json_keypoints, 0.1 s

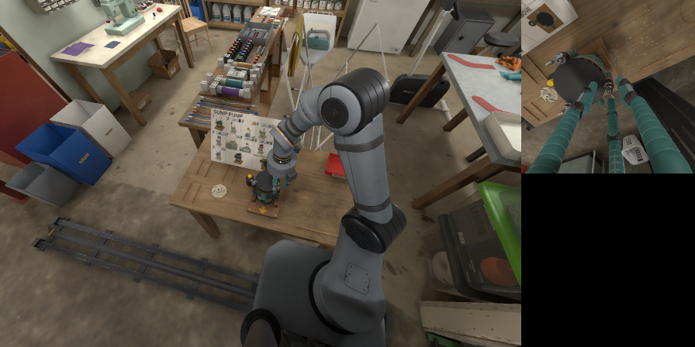R 400 213 217, -1 -1 -100, 26 -96 1, 44. Base. Head 15 57. Camera 8 186 915, 52 14 -84, 25 -97 0
{"arm": {"points": [400.4, 214.0, 336.6, 391.0, 244.2, 216.5, 408.1, 182.0, 216.8]}, "base": [0.0, 0.0, 0.000], "head": [0.254, 1.000]}

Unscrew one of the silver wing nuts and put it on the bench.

{"arm": {"points": [400.2, 212.5, 336.7, 400.5, 244.1, 216.5, 397.8, 179.7, 216.8]}, "base": [0.0, 0.1, 0.000]}
